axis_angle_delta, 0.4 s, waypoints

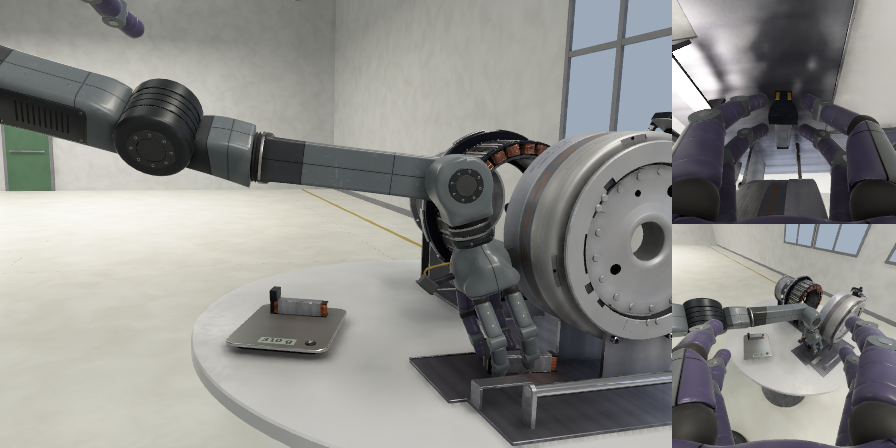R 471 -78 473, 62 73 -29, 78 -62 11, 151, tips 22 -87 176, 22 87 176, -22 87 176, -22 -87 176. L 892 94 31, 30 -4 -95, 14 99 0, 40, tips 22 30 176, 22 -30 176, -22 -30 176, -22 30 176. Camera 463 -589 336, 24 96 -15, 97 -24 1

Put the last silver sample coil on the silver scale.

right position: 0.0 0.0 0.0
left position: 0.0 -0.1 -0.1; gripper: 1.7; thumb: 0.0 -1.3 0.0; index: 0.0 1.1 0.0; middle: 0.0 1.4 -0.1; ring: 0.0 -1.4 -0.1
